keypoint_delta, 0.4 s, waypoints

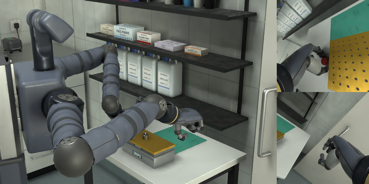R 161 567 1185, 27 94 21, 75 -34 56, 6, tips 18 32 106, 18 62 108, 7 43 74, -10 40 66, -21 39 59. L -69 770 1597, 0 100 0, -39 0 -92, 42, tips 15 -18 124, 23 -75 125, 6 -76 126, -10 -40 66, -21 -39 59. Camera 1589, -1 33 94, 100 2 0

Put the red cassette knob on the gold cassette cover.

R500500500503499502497502497t500505500i501495500m500500500r500500500l500500500 L500503500503500506498500494t500494500i500505500m500506500r500500500l500500500
